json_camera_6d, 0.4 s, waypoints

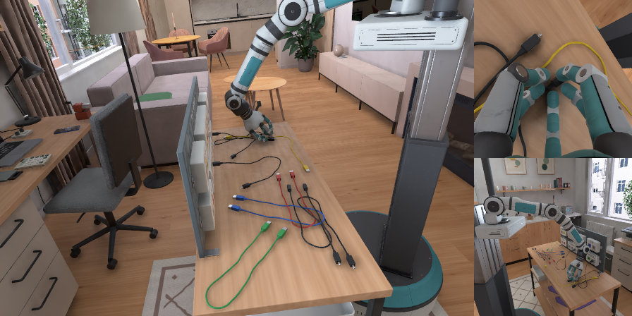R 141 -108 1370, 63 56 54, 10 63 -77, 25, tips 0 -20 147, 20 -6 147, 12 17 147, -12 17 147, -19 -6 147. Base. Camera 1410, -9 -87 -48
{"arm": {"position": [0.141, -0.108, 1.370], "rotation": [0.773, -0.538, -0.336, 0.101, 0.627, -0.772], "gripper": 0.025, "thumb": [0.000, -0.020, 0.147], "index": [0.020, -0.006, 0.147], "middle": [0.012, 0.017, 0.147], "ring": [-0.012, 0.017, 0.147], "little": [-0.019, -0.006, 0.147]}, "base": [0.000, 0.000, 0.000]}

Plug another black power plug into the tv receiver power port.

{"arm": {"position": [0.147, -0.101, 1.368], "rotation": [0.774, -0.537, -0.336, 0.101, 0.628, -0.772], "gripper": 0.025, "thumb": [0.000, -0.020, 0.146], "index": [0.020, -0.006, 0.147], "middle": [0.012, 0.017, 0.147], "ring": [-0.012, 0.017, 0.147], "little": [-0.020, -0.006, 0.147]}, "base": [0.000, 0.000, 0.000]}
